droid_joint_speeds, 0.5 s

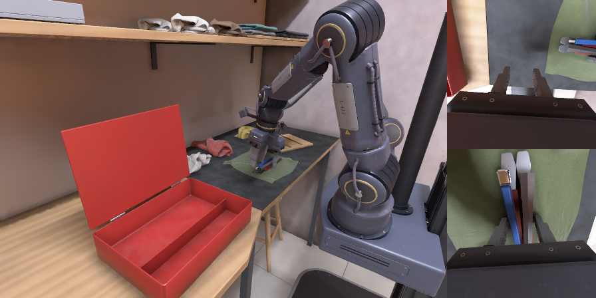R joints -29 40 -11 106 -17 42 129, 431 -74 16, 0 0 -100, -100 10 0, 48. L joints -6 15 17 119 -35 50 41, 389 129 114, 17 -1 -98, -8 -100 0, 41. Torso joints 441. Base. Camera 57 845 471, 51 -77 -38, -83 -56 2

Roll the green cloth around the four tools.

[-0.01, -0.03, 0.00, -0.02, 0.01, 0.06, -0.01, 0.60, 0.00, 0.00, 0.00, 0.00, 0.00, 0.00, 0.00, 0.63, 0.000, 0.000, 0.000, 0.000]
